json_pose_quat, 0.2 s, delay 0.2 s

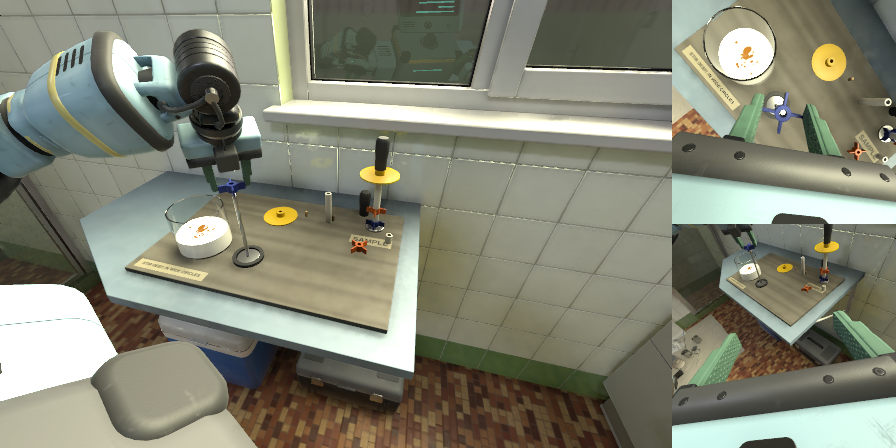R 434 -57 288, 22 89 -39, 98 -21 5, 110. L 441 512 200, 19 41 -89, 91 -42 0, 47. Base. Camera 214 58 433, 62 54 -58, 66 -75 0
{"right": {"position": [0.434, -0.057, 0.288], "rotation": [0.330, -0.643, -0.533, -0.440], "gripper": 0.110}, "left": {"position": [0.441, 0.512, 0.200], "rotation": [0.125, -0.818, -0.526, -0.197], "gripper": 0.047}, "base": [0.000, 0.000, 0.000]}

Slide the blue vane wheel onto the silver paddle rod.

{"left": {"position": [0.441, 0.511, 0.190], "gripper": 0.044}}
